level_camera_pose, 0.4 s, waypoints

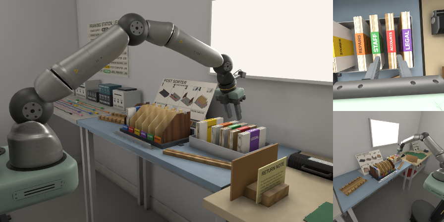R 273 262 1122, 29 93 24, 63 0 -77, 36. Base. Camera 1238, 0 21 98, 100 0 0
R568565530529593524563500423036 B500500500

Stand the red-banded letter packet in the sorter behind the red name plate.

R570570529529593524563500423036
